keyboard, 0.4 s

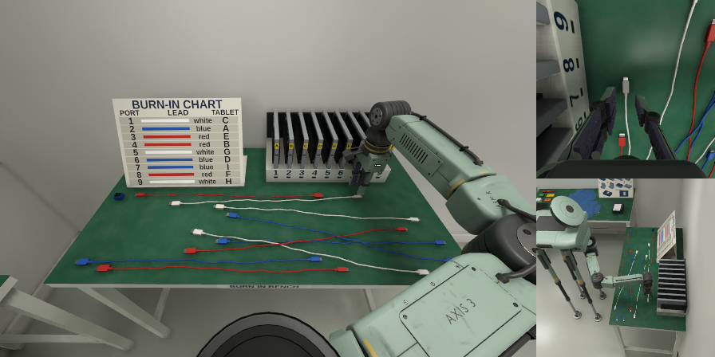R 298 492 485, 0 100 -1, 3 -1 -100, 29. Base. Head 0 43. Camera 1351, 0 69 73, 100 0 0

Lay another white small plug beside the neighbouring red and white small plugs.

> a1 f11 w1
